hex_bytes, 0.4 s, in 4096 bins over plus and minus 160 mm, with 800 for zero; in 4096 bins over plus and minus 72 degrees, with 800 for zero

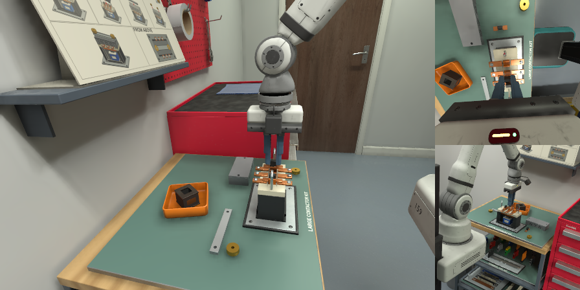R 111 253 478, 0 100 0, 96 0 -27, 13. Base. Camera 1199, -3 40 92, 100 7 0

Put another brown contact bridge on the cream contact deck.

7FB7FA82E800800800FFF800800800
